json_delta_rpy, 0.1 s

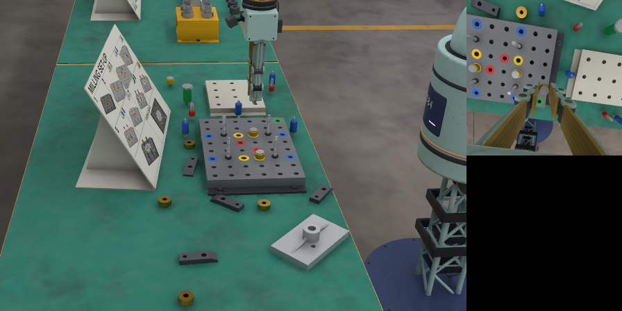R 634 -43 117, -1 -2 -100, 1 -100 2, 22. Camera 902 1644 904, -11 -86 -50, -99 11 3

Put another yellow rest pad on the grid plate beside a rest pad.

{"arm": {"position": {"x": 11.2, "y": 17.5, "z": -5.3}, "grip": 0.00}}
